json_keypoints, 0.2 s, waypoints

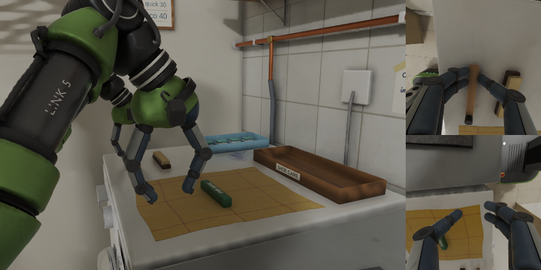R 462 165 97, 0 0 -100, -100 0 0, 38, tips 0 -28 146, 12 27 147, -12 26 147. L 472 626 26, 0 0 -100, 100 0 0, 13, tips 0 15 145, 12 -15 147, -12 -15 146. Base. Camera 363 -229 257, 35 91 -21, 93 -36 -1
{"right": {"points": [462.6, 165.5, 217.4, 491.3, 165.2, 97.4, 433.6, 165.1, 97.4], "thumb": [0.0, -28.1, 145.5], "index": [11.5, 26.9, 146.6], "middle": [-11.5, 26.5, 146.8]}, "left": {"points": [472.1, 625.9, 145.9, 488.8, 626.1, 26.0, 456.2, 626.0, 25.9], "thumb": [0.0, 14.9, 144.5], "index": [11.5, -14.8, 146.6], "middle": [-11.5, -14.8, 146.4]}, "base": [0.0, 0.0, 0.000]}

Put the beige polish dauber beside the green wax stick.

{"right": {"points": [462.5, 165.4, 217.5, 491.2, 165.1, 97.5, 433.7, 165.0, 97.5], "thumb": [0.0, -28.2, 146.2], "index": [11.5, 27.0, 146.9], "middle": [-11.5, 26.8, 146.9]}, "left": {"points": [485.0, 591.7, 178.7, 495.5, 591.8, 58.7, 475.2, 591.8, 58.7], "thumb": [0.0, 0.1, 138.5], "index": [11.5, -2.5, 141.8], "middle": [-11.5, -2.9, 141.5]}, "base": [-0.1, 0.0, 0.000]}
